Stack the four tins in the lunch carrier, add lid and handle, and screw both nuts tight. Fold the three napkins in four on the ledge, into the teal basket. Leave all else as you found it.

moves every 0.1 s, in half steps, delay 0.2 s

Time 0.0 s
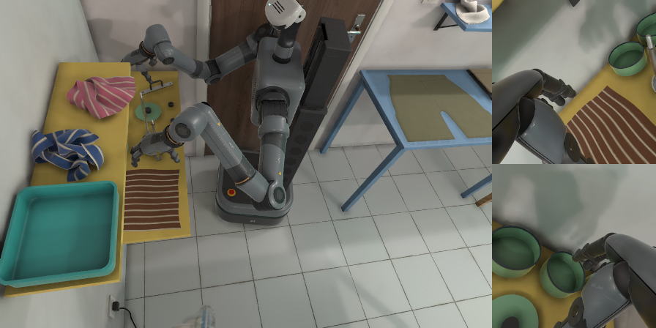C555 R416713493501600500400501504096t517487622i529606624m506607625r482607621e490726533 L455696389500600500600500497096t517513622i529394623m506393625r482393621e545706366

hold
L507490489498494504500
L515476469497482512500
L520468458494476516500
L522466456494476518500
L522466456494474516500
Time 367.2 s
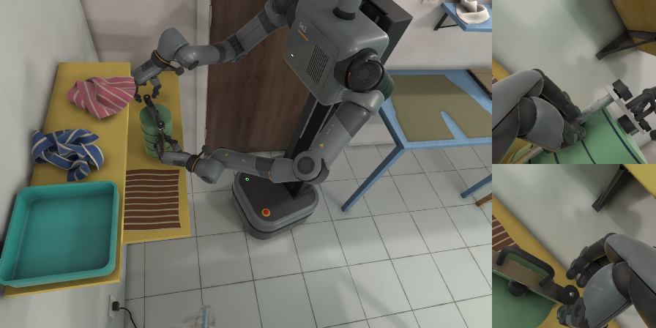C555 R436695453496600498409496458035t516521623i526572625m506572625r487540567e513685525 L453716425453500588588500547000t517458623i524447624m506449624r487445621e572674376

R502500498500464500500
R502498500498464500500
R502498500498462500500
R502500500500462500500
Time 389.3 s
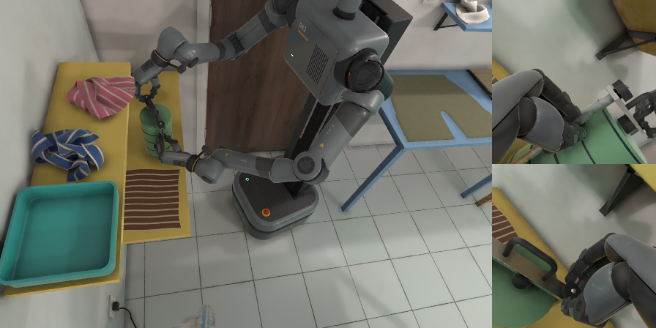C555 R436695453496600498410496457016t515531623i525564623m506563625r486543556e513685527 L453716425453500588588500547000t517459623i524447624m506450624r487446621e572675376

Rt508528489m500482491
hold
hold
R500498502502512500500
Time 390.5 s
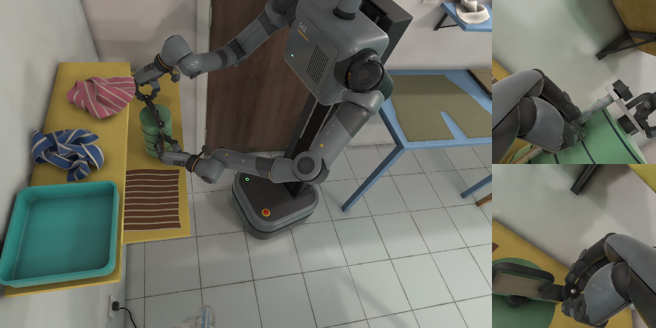C555 R436696453495600500400495493018t514530623i525563623m506566626r486543556e514686519 L453716425453500588588500547000t517459623i524447624m506450624r487446621e572674376

Ri499488496m500490495
R500496498500502500500
hold
R500498500t504521493i499491497m500493497
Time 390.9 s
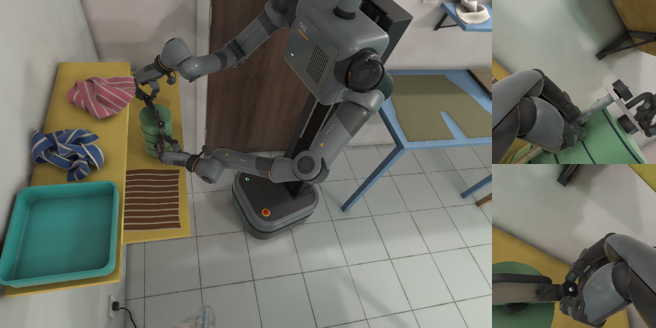C555 R436696454496600500400496503014t518531623i525565624m506558623r486543556e513686518 L453716425453500588588500547000t517459623i524447624m506450624r487446621e572674376

Rt501507498i500497499m500497499
Rt500499500i500501500m500501500
Rt500499500i500501500
Rt500499500i500502500m500502499
Rt500499499i500502500m500502499
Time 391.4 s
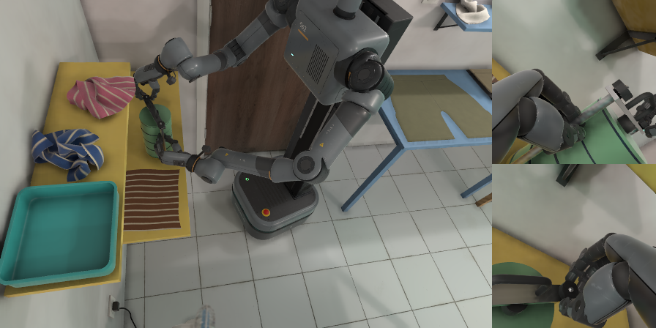C555 R436695454496600500400496503018t517528623i525567624m506560624r486543556e513686518 L453716425453500588588500547000t517459623i524447624m506450624r487446621e572674376

Rt500495499i501506500m500508500r500499502
Rt500492500i501507501m500513501r500499505
Rr500498507
Rt500497501i500501501m500505501r500498506
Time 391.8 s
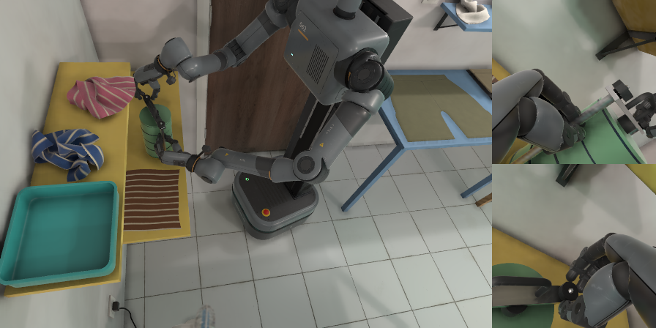C555 R436695454496600500400496503030t517524623i526572624m506568623r487542558e513686518 L453716425453500588588500547000t517459623i524448624m506450624r487446621e572674376

Rr500499505
Ri500498500
Rr500500502
hold
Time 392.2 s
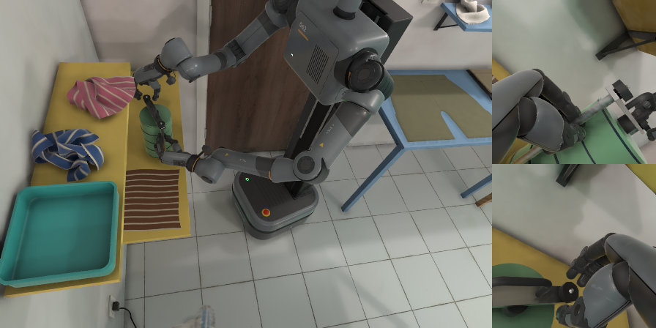C555 R436695454496600500400496503036t517520624i526573625m506573624r487540565e513686517 L453716425453500588588500547000t517459623i524448624m506450624r487446621e572674376

Rr500500501
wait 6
R502496498
R502494498500498500500
R502496498500484500500
R500498500500470500500
R500498500500462500500
